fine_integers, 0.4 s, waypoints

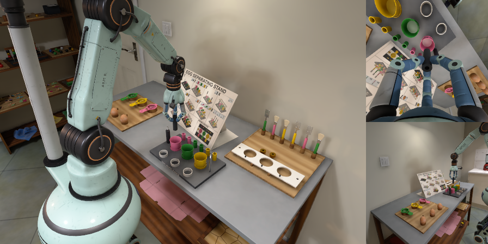R 400 65 1016, -1 1 -100, -23 97 1, 15, tips 0 -15 146, 13 8 146, -14 8 146. Base. Camera -199 -613 1596, 58 60 -55, 71 -70 -2
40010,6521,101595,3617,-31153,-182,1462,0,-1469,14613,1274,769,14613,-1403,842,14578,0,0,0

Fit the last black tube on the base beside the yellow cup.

39828,-3745,101521,3722,-31223,81,0,0,-324,14027,-193,-276,13695,92,-36,13755,1,-20,0
